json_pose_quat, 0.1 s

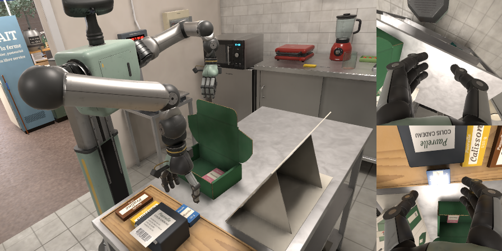R 521 -264 982, 1 0 -100, -95 33 -1, 90, tips 0 -55 146, 23 53 147, 0 53 147, -23 53 147. L 401 334 1085, -1 -17 -99, 0 99 -17, 46, tips 0 33 145, 23 -31 146, 0 -31 147, -23 -31 146. Base. Camera 854 -800 1516, -42 79 -44, 90 42 -11
{"right": {"position": [0.521, -0.264, 0.982], "rotation": [0.004, -0.580, 0.814, -0.003], "gripper": 0.090, "thumb": [0.000, -0.055, 0.146], "index": [0.023, 0.053, 0.147], "middle": [0.000, 0.053, 0.147], "ring": [-0.023, 0.053, 0.147]}, "left": {"position": [0.401, 0.334, 1.085], "rotation": [0.004, 0.001, -0.996, 0.084], "gripper": 0.046, "thumb": [0.000, 0.033, 0.145], "index": [0.023, -0.031, 0.146], "middle": [0.000, -0.031, 0.147], "ring": [-0.023, -0.031, 0.146]}, "base": [0.000, 0.000, 0.000]}

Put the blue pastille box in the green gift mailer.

{"right": {"position": [0.521, -0.267, 0.968], "gripper": 0.091}, "left": {"position": [0.401, 0.334, 1.086], "thumb": [0.000, 0.033, 0.146], "index": [0.023, -0.030, 0.146], "middle": [0.000, -0.031, 0.146]}}
